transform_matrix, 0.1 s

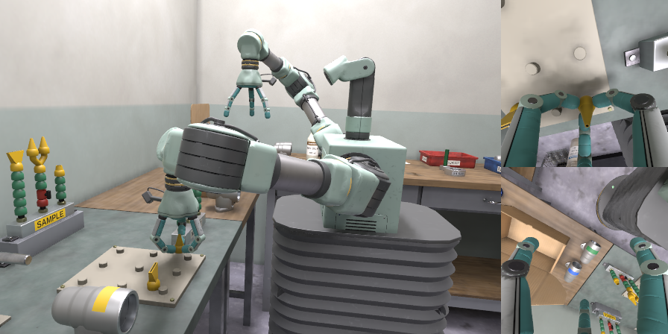R 358 -284 334, 0 0 -100, 0 100 0, 142, tips 0 -82 147, 71 41 147, -71 41 147. L 432 226 36, 0 0 -100, 22 -98 0, 20, tips 0 21 132, 14 -8 132, -14 -8 132. Base. Camera 170 951 384, 14 -97 -19, -99 -15 3
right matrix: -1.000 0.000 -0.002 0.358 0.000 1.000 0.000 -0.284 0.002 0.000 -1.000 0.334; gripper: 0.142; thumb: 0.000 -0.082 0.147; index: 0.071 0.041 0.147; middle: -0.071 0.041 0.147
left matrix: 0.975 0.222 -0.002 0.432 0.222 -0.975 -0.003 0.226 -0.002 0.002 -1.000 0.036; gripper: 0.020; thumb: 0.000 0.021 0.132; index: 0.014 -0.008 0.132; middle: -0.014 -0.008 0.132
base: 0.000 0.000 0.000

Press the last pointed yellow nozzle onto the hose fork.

right matrix: -1.000 0.000 -0.001 0.358 0.000 1.000 0.000 -0.284 0.001 0.000 -1.000 0.334
left matrix: 0.932 0.364 -0.002 0.435 0.364 -0.932 -0.003 0.210 -0.003 0.002 -1.000 0.097; gripper: 0.005; thumb: 0.000 0.013 0.127; index: 0.001 -0.001 0.123; middle: -0.001 -0.001 0.124
